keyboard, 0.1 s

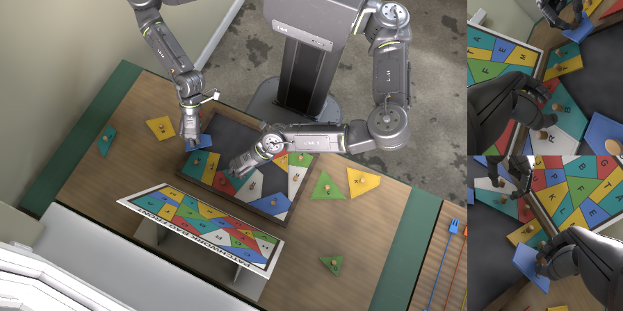R -135 1203 556, 0 100 3, -6 3 -100, 6, tips 13 29 104, 20 47 105, 5 49 106, -8 31 53, -18 33 46. L 6 1219 452, -1 100 -9, 96 3 29, 26, tips 12 -20 104, 20 -59 106, 5 -59 106, -8 -33 54, -18 -33 48. Base. Camera 1280, -1 92 38, 100 1 0

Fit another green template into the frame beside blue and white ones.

R> d8 f5 w2 e5 x6 L> d14 r2 s14 i1 q2 little 0 0 1
